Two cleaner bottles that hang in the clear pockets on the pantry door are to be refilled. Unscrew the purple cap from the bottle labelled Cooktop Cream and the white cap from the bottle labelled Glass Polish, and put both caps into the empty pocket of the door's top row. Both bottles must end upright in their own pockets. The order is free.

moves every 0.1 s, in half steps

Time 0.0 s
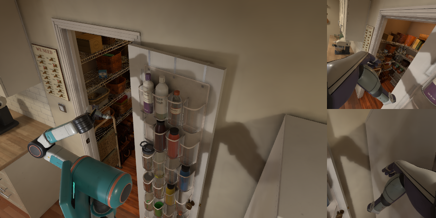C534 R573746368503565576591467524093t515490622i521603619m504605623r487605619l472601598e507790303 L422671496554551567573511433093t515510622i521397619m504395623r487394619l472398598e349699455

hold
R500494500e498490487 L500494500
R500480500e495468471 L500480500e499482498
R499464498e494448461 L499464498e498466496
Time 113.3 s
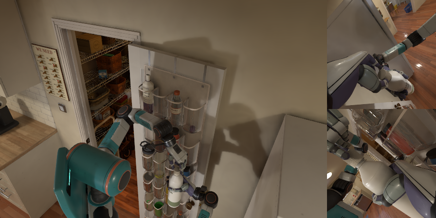C534 R515738432401498489489500599043t515515621i521581623m504565623r489571620l472597601e523764347 L523711431500600500422500563016t515471622i515417623m506464587r492468578l482468571e453684507

Lt501489496i501511500m500501496r500501496l501500497
Lt501483494i501517499m500502496l502501496
Li501514499m500502496r500501496l502501496
Rt503533492m500482492r500496499 Lt502480494i501516498m500502496r500501496l502501496
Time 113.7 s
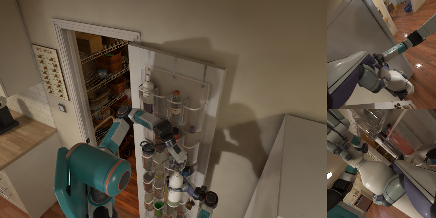C534 R515738432401498489489500599043t515515621i521581623m504565623r489571620l472597601e523764347 L523711431500600500422500563006t515467621i516426623m506466583r492470575l483469566e453685507

Lm500502496r500501496l501501496
R498500501499502498500 L499498498500498500500m500501496r500501496l501501496
R498502501499504498500 L500500500500490500500m500501496r500501496l501500496
R499502503499508498500 L502502499500482500500m500501496r500501496
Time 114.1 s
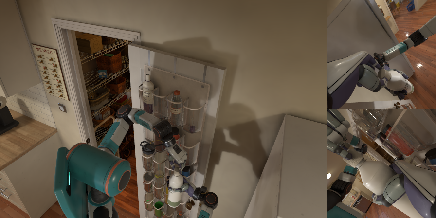C534 R516738432400498491491500600043t515515621i521581623m504565623r488571620l472597601e523764346 L523711432500600500420499560005t515467622i515427623m507467578r492471571l484470561e453684507

R500504504499512498500 L503502501499474498500m500501496r500501496l500500498
R500504504499516498500 L503504501499468498500m500501496r500501496l500500498
R501506506499520498500 L502506504500460500500
R501508506499522498500 L504506503500454500500t503480492m500500497r500500496l500499499
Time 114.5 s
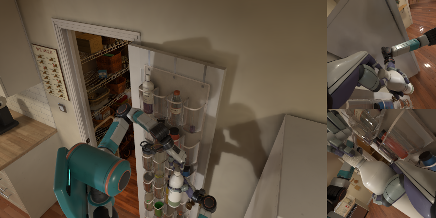C534 R516740434400498504504500600043t516515621i521581623m504565623r488571620l472597601e521767342 L523712432499600500407499536004t514467622i515427623m507468573r492472567l483470558e452682507

R501508506499524498500e490512467 L504508503500452500500
R503508505499524498500 L504508504499452498500
R503508505499524498500 L504508504501450497500m500499498r500499497l501500500
R504508507499524498500 L504508504502450499500e518468478
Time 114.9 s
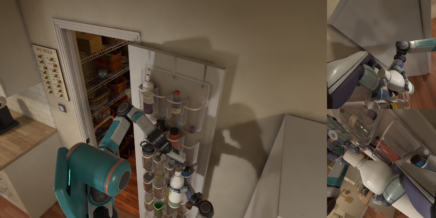C534 R518742436403498522522501598043t516515621i521581623m503565623r488571619l472597601e519770336 L524714433500600500400500500005t514467622i516427623m507468571r492471564l483469557e455677504

R502508508501526497500 L504508504500450500500e519466475
R501508506501526497500 L503508505500448500500
R502508504501524497500 L503508505502448499500
R505508506501524497500 L506508508502450499500
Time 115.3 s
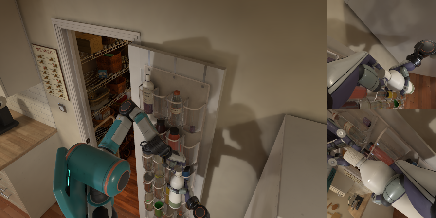C534 R519744438407499538538500593043t517515621i520581623m503565623r488570619l472597601e515773330 L524716434500600500406499467005t514467622i516427623m507467570r493471564l483469556e460671498

R506508508502526499500t499532492m501482493r500498500 L508508507502450499500
R504508507502526499500 L505508506502450499500e529474468
R503506505501524497500 L503508505502450499500e527474464
R502506504501524497500 L503506505502452499500e527480469
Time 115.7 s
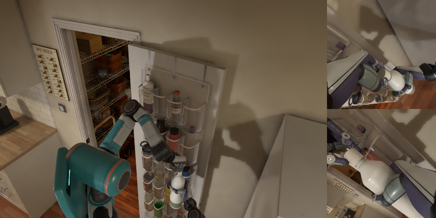C534 R521746441417499556556501583043t517515621i520582623m503565623r488570620l472597601e512776326 L526718435500600500427500431005t515467622i515427623m507467570r493471564l483469556e466666491

R504506503502522499500 L504506504500458500500
R504506503502518499500 L504506504500464500500
R502506504501516497500t498532493 L503506505502470499500e515486477
R499502503501512497500 L500502504502478499500e503478479
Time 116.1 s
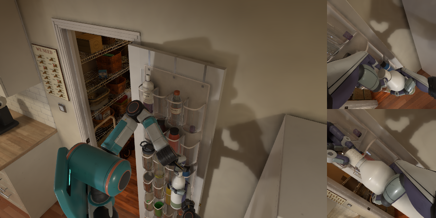C534 R522748442425499566566501575043t517515622i520582623m503565623r488570620l472597601e510777323 L527720436500600500447500416005t515467622i515427623m507467570r493471564l483469556e471663486

R497500499502506499500 L499494503e495478485
L501490502500496500500e491482491
L501490502
L501490502
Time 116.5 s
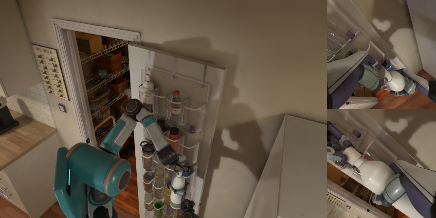C534 R522748442425499567567501575043t516515622i520582623m503565623r488570620l472597601e509777322 L527719436500600500449499414005t515467622i515427623m507467570r493471564l483469556e470659483

R499498498
hold
L498498501
Rt498532492r500499500
L499488503t504479492
